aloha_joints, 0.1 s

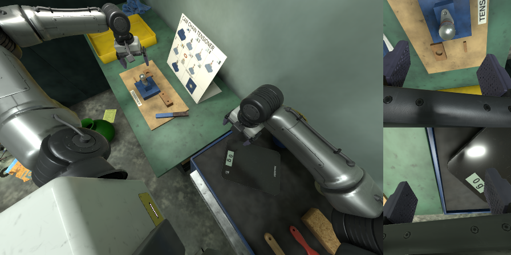R joints 85 6 -84 98 86 -96 91, 442 79 200, 0 0 -100, 0 -100 0, 94. L joints 36 107 -49 104 101 -76 -118, 322 624 205, 0 0 -100, -87 49 0, 94. Torso joints 373. Base. Camera 197 46 638, 25 31 -92, 78 -63 0
[0.636, 1.867, -0.860, 1.815, 1.760, -1.322, -2.064, 1.00, 1.486, 0.113, -1.467, 1.704, 1.499, -1.675, 1.584, 1.00, 0.373, 0.000, 0.000, 0.000]

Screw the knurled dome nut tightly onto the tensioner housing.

done
